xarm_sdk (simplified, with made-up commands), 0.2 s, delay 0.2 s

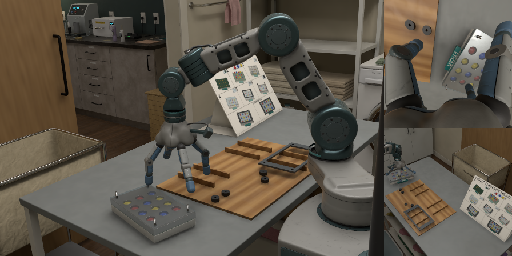R 515 86 104, 1 1 -100, 55 84 1, 146, tips 0 -82 157, 121 0 141, 0 82 158, -120 0 142. Base. Camera -276 959 634, 61 -73 -32, -78 -63 -5
arm.set_servo_cartesian([514.8, 86.5, 104.5, 179.5, 0.2, 146.8])
arm.set_gripper_position(771)
arm.move_thumb(0.0, -82.3, 157.3)
arm.move_index(120.5, 0.0, 141.4)
arm.move_middle(0.0, 82.2, 157.7)
arm.move_ring(-120.1, 0.0, 141.8)
base.move(0.0, 0.0, 0.0)

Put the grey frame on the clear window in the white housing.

arm.set_servo_cartesian([483.7, -30.5, 104.0, 180.2, 0.2, 131.5])
arm.set_gripper_position(773)
arm.move_thumb(0.0, -82.0, 157.2)
arm.move_index(124.1, 0.0, 137.9)
arm.move_middle(0.0, 83.1, 157.7)
arm.move_ring(-123.5, 0.0, 138.1)
